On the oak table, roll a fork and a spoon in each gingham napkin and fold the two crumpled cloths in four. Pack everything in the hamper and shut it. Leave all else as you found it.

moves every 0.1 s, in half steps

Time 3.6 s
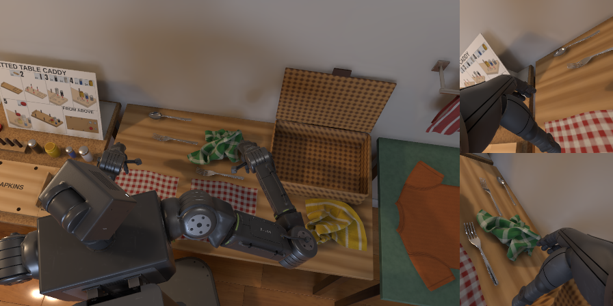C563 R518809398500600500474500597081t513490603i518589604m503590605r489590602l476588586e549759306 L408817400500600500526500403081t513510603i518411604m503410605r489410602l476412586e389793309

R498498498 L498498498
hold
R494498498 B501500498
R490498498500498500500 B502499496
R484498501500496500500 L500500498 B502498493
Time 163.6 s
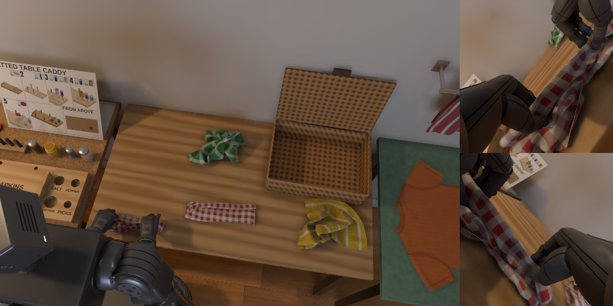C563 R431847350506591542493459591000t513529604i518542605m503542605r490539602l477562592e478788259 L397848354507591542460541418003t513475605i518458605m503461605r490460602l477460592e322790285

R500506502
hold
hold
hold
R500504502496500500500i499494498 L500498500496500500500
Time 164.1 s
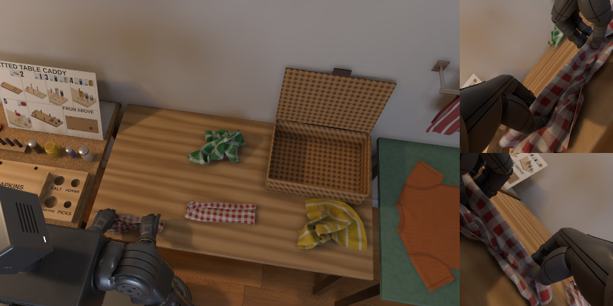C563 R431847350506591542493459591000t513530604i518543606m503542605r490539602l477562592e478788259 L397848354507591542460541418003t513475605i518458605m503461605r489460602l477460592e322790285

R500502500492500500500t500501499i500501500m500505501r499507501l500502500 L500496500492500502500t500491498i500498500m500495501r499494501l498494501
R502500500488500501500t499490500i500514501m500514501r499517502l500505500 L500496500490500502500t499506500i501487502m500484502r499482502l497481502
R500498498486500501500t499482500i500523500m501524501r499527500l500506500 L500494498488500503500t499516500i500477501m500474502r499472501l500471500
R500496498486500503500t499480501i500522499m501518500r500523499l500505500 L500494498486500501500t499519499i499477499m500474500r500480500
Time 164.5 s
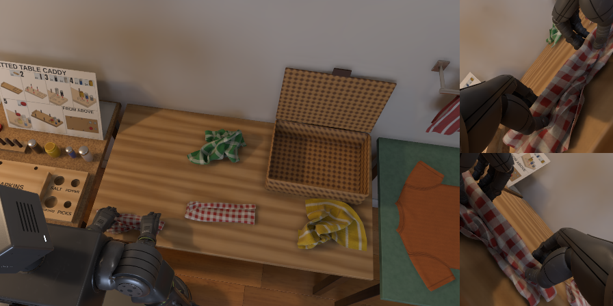C563 R432847350506593537493463593016t512524604i518553607m503554606r489553604l477566592e479788260 L397847354506593537460536416019t513478605i518447607m503447607r488444604l474444594e321790286

R500494496486500503500t500482500m501513499r500513499l500503500 L500494496486500501500t500515499i499483498m500484499r501490498
R500494496486500503500t500487499m500506499r501506499 L500494496486500503500t500510499m500492499r501494498l502494499
R498494496486498503500 L500494496486500503500t500507499r501495499l501497499
R498494496486500503500t500494499 L500494496486500503500
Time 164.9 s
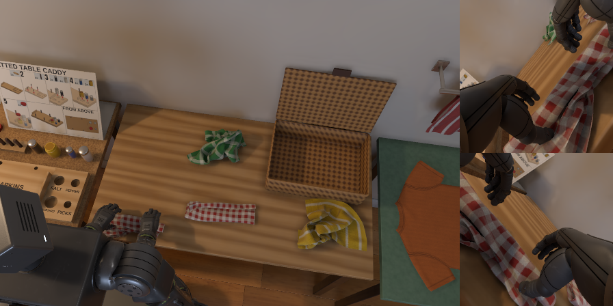C563 R431847349504595530493471595048t513506604i518567606m503567605r489567602l477569592e480788262 L397847353505595530459529413050t513493604i517430605m503430606r489431602l477429592e320790288

R500494498486500501500t500502500 L500494496486500501500t500501500
R500494498486500501500t500505501 L498494496488500501500t500498501
R500494496486500501500t500506501 L498494496488500503500t500497501
R500494496486500503500 L498494498488500503500
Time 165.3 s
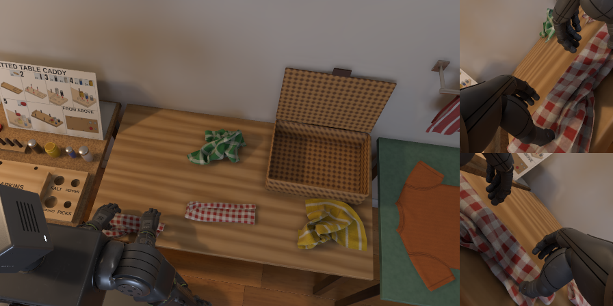C563 R431846349504597522493478597046t512509604i518568606m503568605r490568602l477569592e482787264 L397846353504597523459523412051t513493604i517430605m503430606r490430602l477428592e320790289

R498494496488500503500 L500494498486500503500t500498500
hold
L500498498
hold
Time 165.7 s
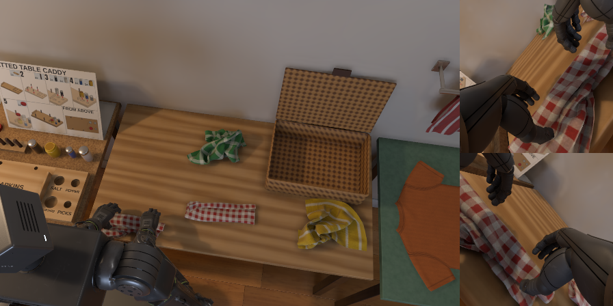C563 R431845348502598517494483598044t512511604i518568606m503568605r490568602l477569592e483787265 L397845352503598518459517410049t513491604i517430605m503430606r490430602l477428592e319790291

hold
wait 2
R500492498 L500492498
R500482494 L498484494
R502472490 L496474490
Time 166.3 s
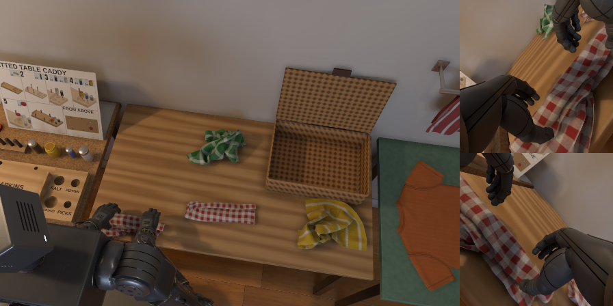C563 R431844348502599517494483598044t512511604i518568606m503568605r490568602l477569592e483787265 L397844352503598517459517410049t513491604i517430605m503430606r490430602l477428592e319790291

R501464488 L493466488
R503460486498500500500 L491462488
R503460484496500500500 L489460486498500500500
R507460482492500500500 L489462486492500500500
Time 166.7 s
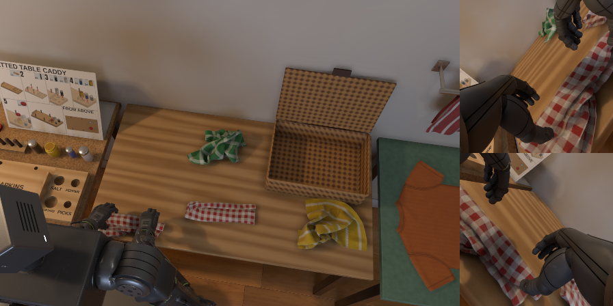C563 R432838346502599516494484598044t512511604i518568606m503568605r490568602l477569592e486786263 L395839350503598517459517410049t513491604i517430605m503430606r490430602l477428592e317788290

R509462482486498503500 L487462487486500503500
R513462481484498503500 L485462487484500503500
R513464481482500503500 L485462487482500503500
R513466481484500503500 L485466487484500503500
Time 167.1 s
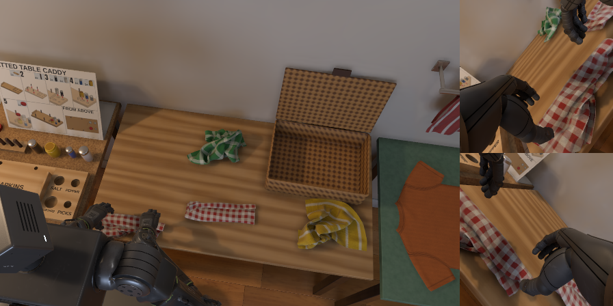C563 R433832342501600509493491599044t512511604i518568606m503568605r490568602l477569592e489784263 L393833348502600509459509409049t513491604i517430605m503430606r490430602l477428592e314787291

R513470481484500501500 L485468489484500503500
R511474485486500501500e523490511 L488474491486500503500e487496517
R507480488490500500500 L492478492
R506486492494500500500 L496486494494500500500
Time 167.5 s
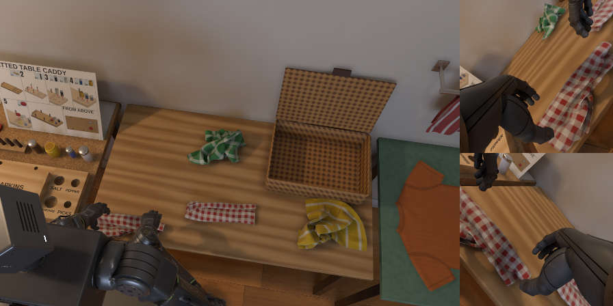C563 R435828340500600501493499600044t512511604i518568606m503568605r490568602l477569592e493782265 L391828346500600502459502409049t513491604i517430605m503430606r490430602l477428592e312787293

hold
L498498498
hold
hold
R498502500500494500500t500505500i500495500m500495500r500495500l500495500
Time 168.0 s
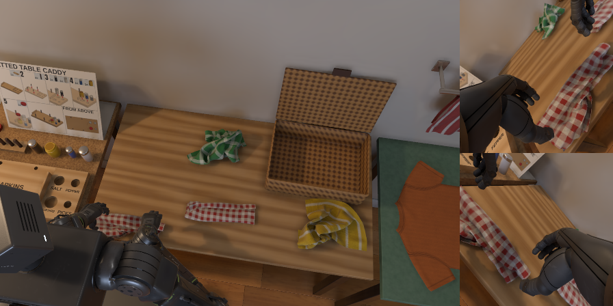C563 R436827339500600500493500600044t512511604i518568606m503568605r490568602l477569592e493782265 L391827346500600500459501409049t513491604i517430605m503430606r490430602l477428592e312786293

R498504500502486498500
R496508498504476496500i500495500m500495500r500495500l500495500
R496510498504468496500t500504500i500496500m500496500r500497500l500497500
R494512498506464496500m500499500r500498500
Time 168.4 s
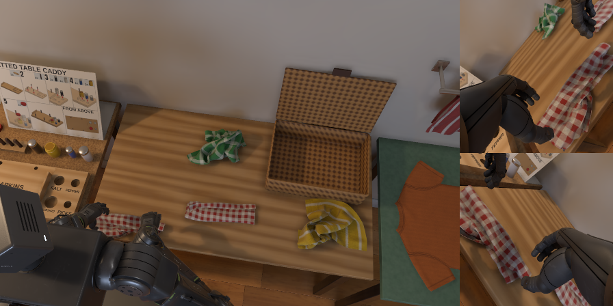C563 R435828339502600501483499599034t513516604i518562606m503562605r490562602l477564592e496780266 L391827346500600500459501409049t513491604i517430605m503430606r490430602l477428592e312786293

R494514498506462496500t500501500m500498500
R494514498506462494500t500502500i500498500m500499500
R496514498506462494500t500501500i500500499
R496512498506462494500i500501500
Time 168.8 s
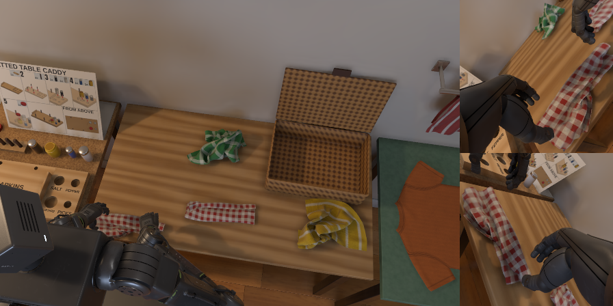C563 R434831339504600505463497593030t513518605i518559605m503561605r490561602l477563592e500778270 L391827346500600500459501409049t513491604i517430605m503430606r490430602l477428592e312786293

R496512496506462496500i500501500
R494512496506462496500
R494512496506462496500
R494512498504462494500
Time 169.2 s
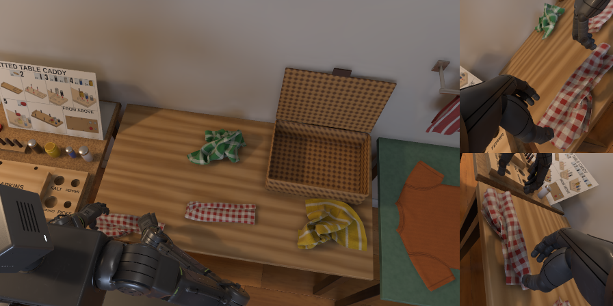C563 R434833339505599509444495583030t513518605i518561605m503560605r490561602l477563592e505775273 L391827346500600500459501409049t513491604i517430605m503430606r490430602l477428592e312786293

R496514498504462494500
R496512498506462494500
R496512498506462496500
R496514496506462496500
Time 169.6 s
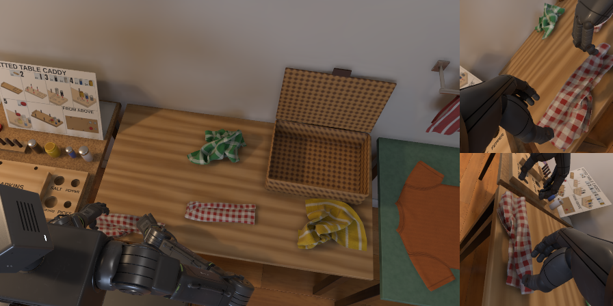C563 R433835339507599513428496569030t513518604i518561605m503560605r490561602l477563592e508773278 L391827346500600500459501409049t513491604i517430605m503430606r490430602l477428592e312786293

R494514496506462496500
R494512498506462494500
R496512498506462494500
R494512498504462494500
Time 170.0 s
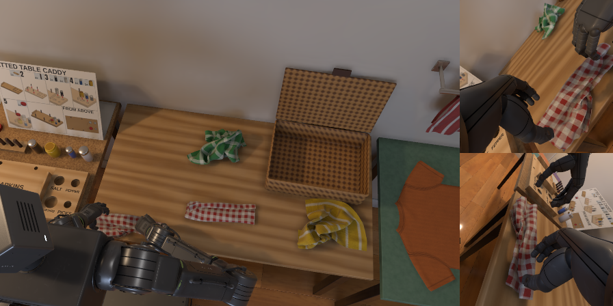C563 R432837339507598518415496552030t513518604i518561605m503560605r490561602l477563592e510771283 L391827346500600500459501409049t513491604i517430605m503430606r490430602l477428592e312786293

R496512498504462496500
R496512498504462496500
R496512498506462496500
R496514496506462494500
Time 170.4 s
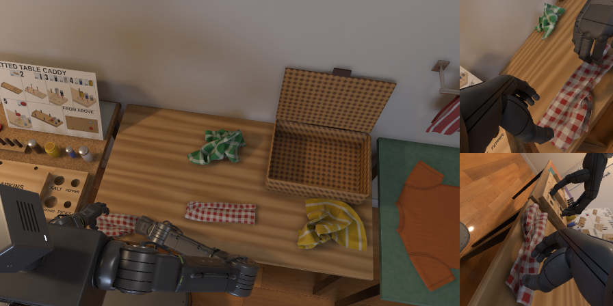C563 R431839339505597522406498533030t513518604i518561605m503560605r490561602l477563592e512769290 L391827346500600500459501409049t513491604i517430605m503430606r490430602l477428592e312786293

R496514496506464494500
R496522498504472496500
R496532498502482498500
R498540498
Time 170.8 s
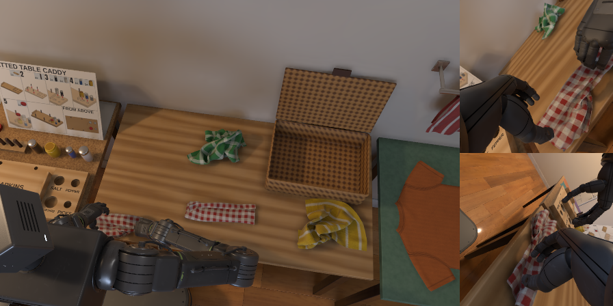C563 R431842339504597525401499516030t513518604i518561605m503560605r490561602l477563592e512768295 L391827346500600500459501409049t513491604i517430605m503430606r490430602l477428592e312786293

R498542498500496500500
R498538498
R500530498
R500518498
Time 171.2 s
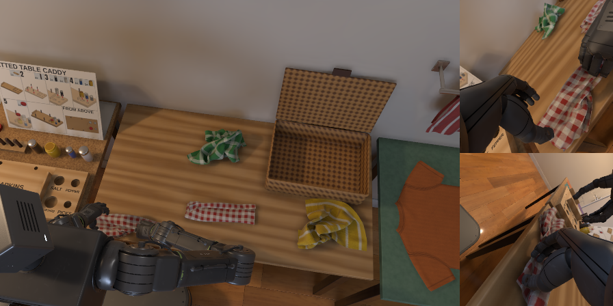C563 R431849339503597525401499514030t513518604i518561605m503560605r490561602l477563592e510770296 L391827346500600500459501409049t513491604i517430605m503430606r490430602l477428592e312786293

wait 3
R500504500500500498500
R500502500
R502498502
R502496504i500501500
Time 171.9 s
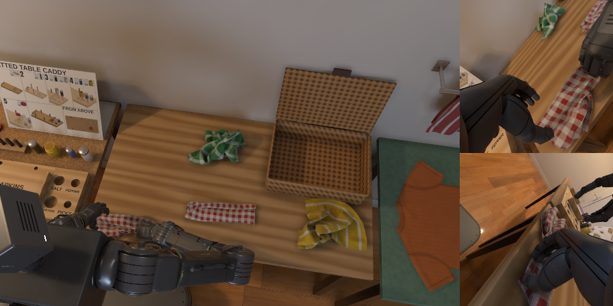C563 R431849339503597525401500514030t512518604i518560605m503560605r490561602l477563592e509770296 L391827346500600500459501409049t513491604i517430605m503430606r490430602l477428592e312786293

hold
R502498504i500501500
R502502504
R502504504i500500501
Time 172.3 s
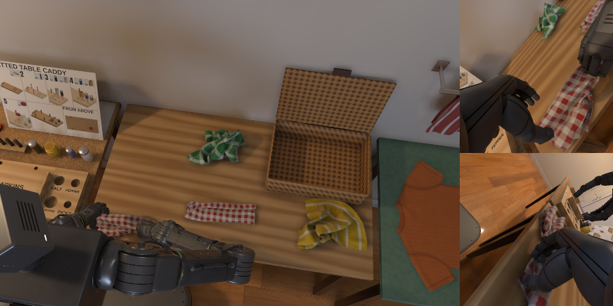C563 R431849339503597525401500514030t512518604i518561605m503560605r490561602l477563592e510770297 L391827346500600500459501409049t513491604i517430605m503430606r490430602l477428592e312786293

Ri500499500
R502504502
hold
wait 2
Rt500505500i500496500m500495500r500495500l500495500
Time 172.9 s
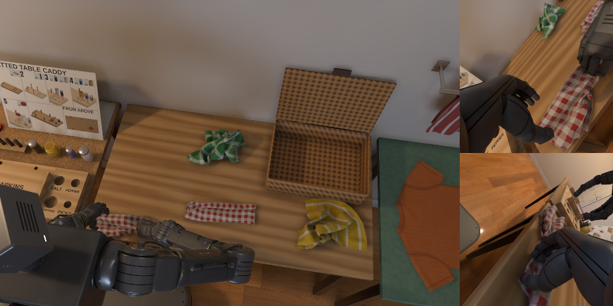C563 R431849340503597525401499514030t512518604i518561605m503560605r490561602l477563592e510769297 L391827346500600500459501409049t513491604i517430605m503430606r490430602l477428592e312786293

hold
Rt500505500r500495500l500495500
Rt500505500i500495500m500495500r500495500l500495500
Ri500495500m500495500r500495500l500495500
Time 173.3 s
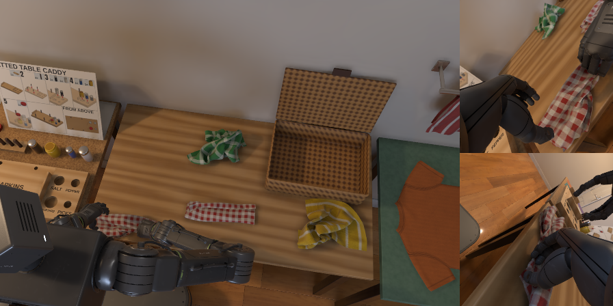C563 R431849340503597525401499514020t513524605i518559606m503554605r490555602l476556592e510769297 L391827346500600500459501409049t513491604i517430605m503430606r490430602l477428592e312786293

Rt500504500i500495500r500495500l500495500
Rt500504500i500494500m500495500r500495500l500495500
Rt500505500i500493499m500495500r500495500l500495500
Rt500505500i500492499m500495500r500495500l500495500
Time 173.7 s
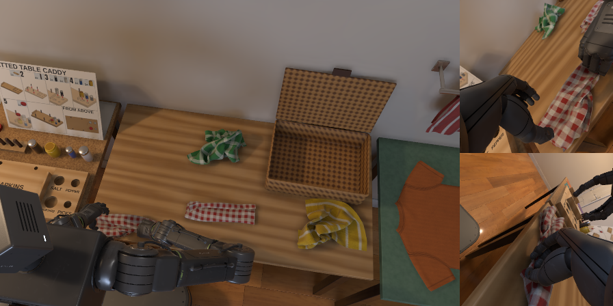C563 R431849340503597525401499514011t513529605i517557606m503548605r490549602l476550592e510769298 L391827346500600500459501409049t513491604i517430605m503430606r490430602l477428592e312786293

Rt500505500i500492499m500495500r500495500l501494500
Rt500505500m500495500r500495500l501494500
Rt500505500i500493500m500495500r500495500l501494500
Rt500505500i500493500m500495500r500495500l500494500
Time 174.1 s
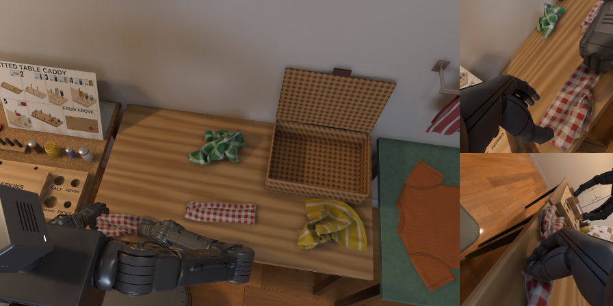C563 R431849340503597525401499514002t513533605i517553606m503543606r490543602l477543592e510769298 L391827346500600500459501409049t513491604i517430605m503430606r490430602l477428592e312786293

Rt500506499i500492499m500494499r500495500
Rt500507499i500490499m500495499
Rt500507499i500490498
Ri500490498
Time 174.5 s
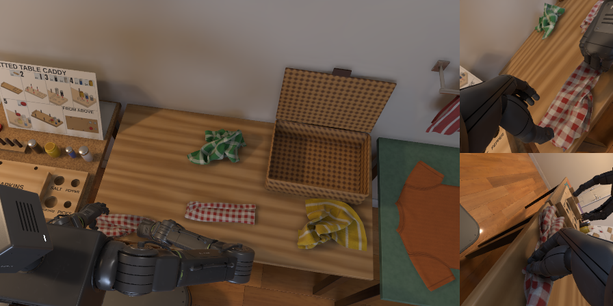C563 R431849340503597525401499515000t514536606i517546606m503542607r490539602l477540592e510769297 L391827346500600500459501409049t513491604i517430605m503430606r490430602l477428592e312786293

Ri500494498
Rt500516494i499489496m501493496
Rt502527488i499484493m501490495
Rt504534482i498481491m502488493
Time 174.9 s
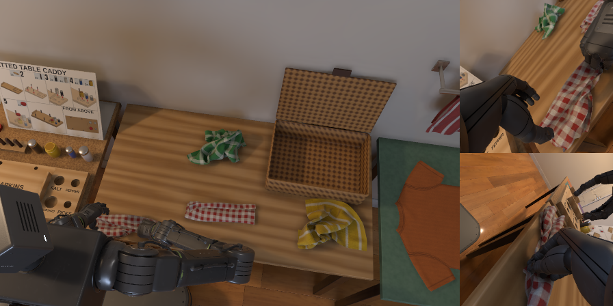C563 R431849340503597525401500515000t512537605i516542605m502540606r490539602l477540592e510769297 L391827346500600500459501409049t513491604i517430605m503430606r490430602l477428592e312786293

hold
Rt505533483m503490494
hold
Rt505530484
R502504496
hold
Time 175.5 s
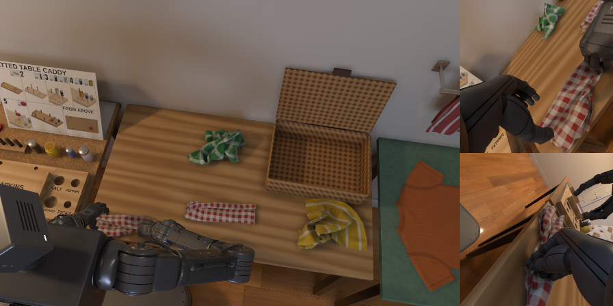C563 R431849340503597525401500515000t512541604i518542606m502540606r490538602l477540592e510769298 L391827346500600500459501409049t513491604i517430605m503430606r490430602l477428592e312786293

hold
hold
R504504498
hold
hold
hold
R504504496
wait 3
R502500498
R502492498
R502484498
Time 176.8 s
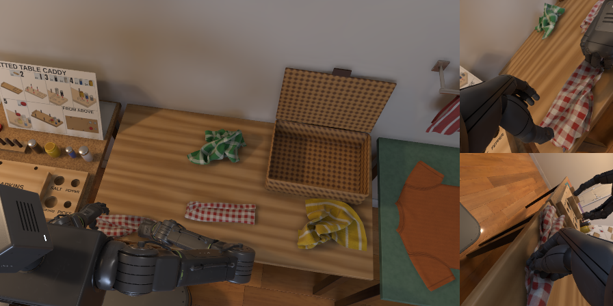C563 R432849340503597525401500515000t512541604i519542606m502540606r490538602l477540592e510769297 L391827346500600500459501409049t513491604i517430605m503430606r490430602l477428592e312786293

R500474498
R500470498t503522490i498486494m502492496
R500468498t502513495i498491496m502494497
R500468502
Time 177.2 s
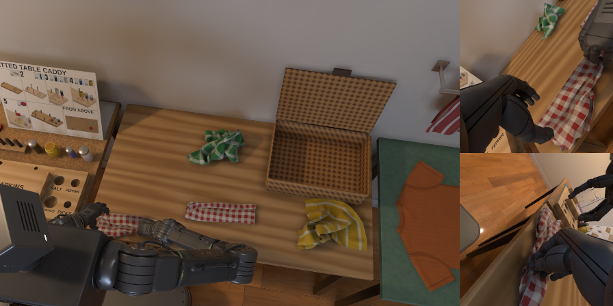C563 R432845340504597525401500514000t512540604i516544606m502540606r490538602l477540592e512767297 L391827346500600500459501409049t513491604i517430605m503430606r490430602l477428592e312786293

R498468504
R498470506
R498470508t501515494
R498470510
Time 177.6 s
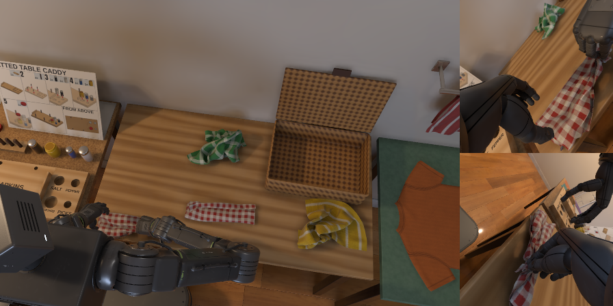C563 R432840341504597525401500514000t513539605i518544606m503540606r490538602l477540592e513765297 L391827346500600500459501409049t513491604i517430605m503430606r490430602l477428592e312786293

R500470510
R500472510
R498474508
R500480506
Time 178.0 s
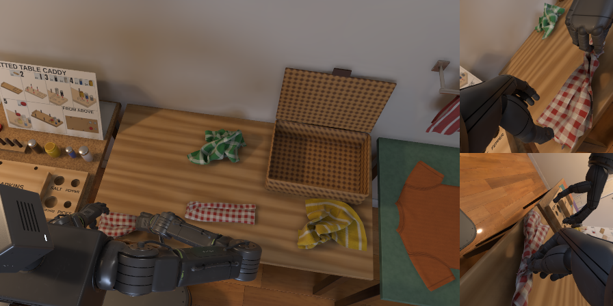C563 R432836343504597525401500514000t513539605i518543606m503539606r490538602l477540592e514764299 L391827346500600500459501409049t513491604i517430605m503430606r490430602l477428592e312786293

R498484504
R500488502
hold
hold
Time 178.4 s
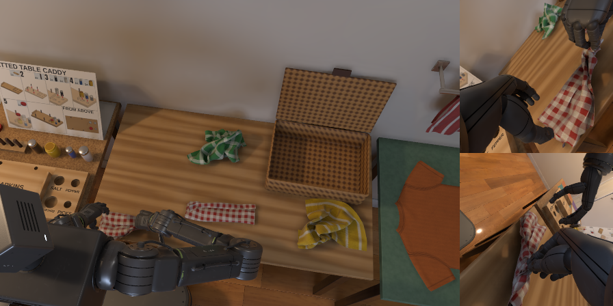C563 R432834343503597525401500514000t513539605i518543606m503539606r490538602l477540592e515763299 L391827346500600500459501409049t513491604i517430605m503430606r490430602l477428592e312786293

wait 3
R498500498
R498498500
R500496506498504502500
R503492514496510502500
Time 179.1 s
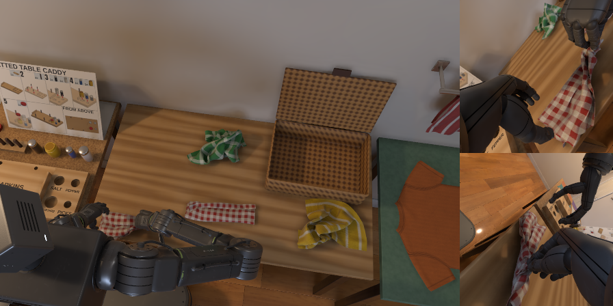C563 R432833344503597525401500515000t513539605i518543606m503539606r490538602l477540592e515763299 L391827346500600500459501409049t513491604i517430605m503430606r490430602l477428592e312786293

R505488522492516504500
R507484528490520504500
R507480532488524505500
R507480532488524505500
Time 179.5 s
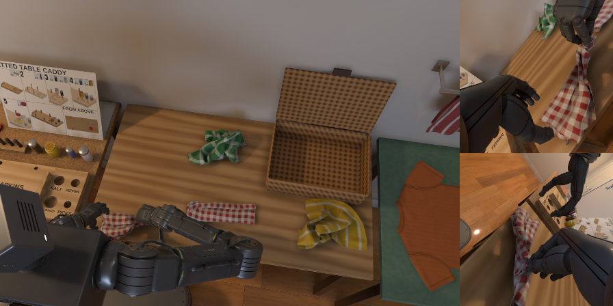C563 R433831348503598520403498525000t513539605i518543606m503539606r490538602l477540592e515762300 L391827346500600500459501409049t513491604i517430605m503430606r490430602l477428592e312786293

R507480532488526507500e501494512
R508480534490524506500
R508480534490524506500
R508480534490524504500
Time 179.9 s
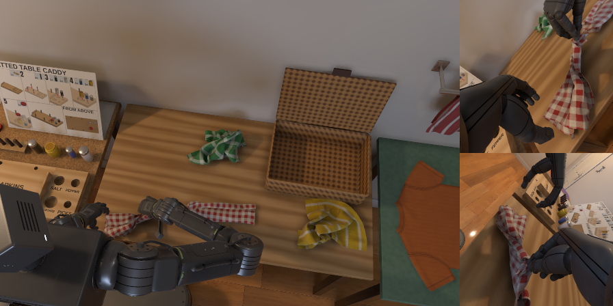C563 R435828353502599513407497538000t513539605i518543606m503539606r490538602l477540592e515761302 L391827346500600500459501409049t513491604i517430605m503430606r490430602l477428592e312786293

R508480534490524504500
R508480536492522504500
R510480536494520502500
R508480538496518502500
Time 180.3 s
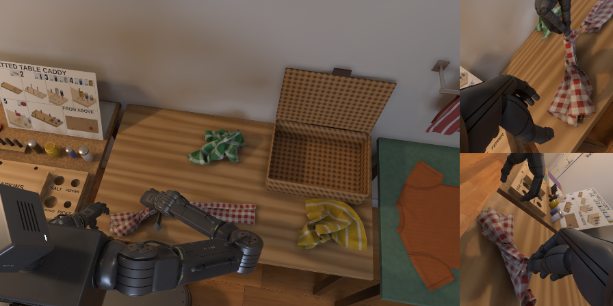C563 R436825359501600508413497549000t513539605i518543606m503539606r490538602l477540592e514761304 L391827346500600500459501409049t513491604i517430605m503430606r490430602l477428592e312786293

R508480538496516502500
R508480538496516502500
R510480538496516500500
R510480538496516500500
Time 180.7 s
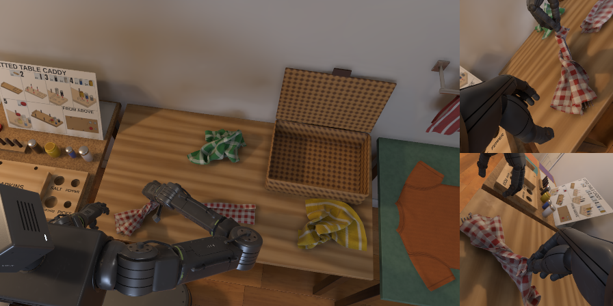C563 R437823365501600505418498557000t513539605i518543606m503539606r490538602l477540592e514761306 L391827346500600500459500409049t513491604i517430605m503430606r490430602l477428592e312786293

R510480538496516500500
R508482538496516502500
R508482540498516500500
R508480540498516500500
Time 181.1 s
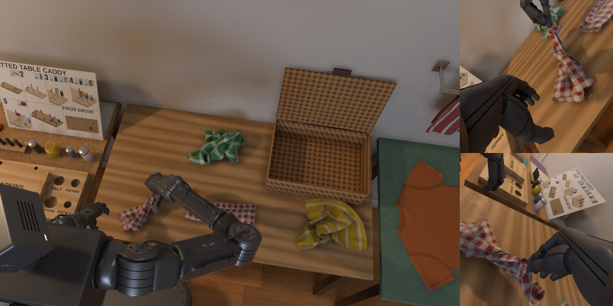C563 R439820371500600503423499564000t513539605i518543606m503539606r490538602l477540592e513761309 L391827346500600500459501409049t513491604i517430605m503430606r490430602l477428592e312786293

R510480538498516500500
R510480538496516500500
R510482536496516502500
R507482532498514502500
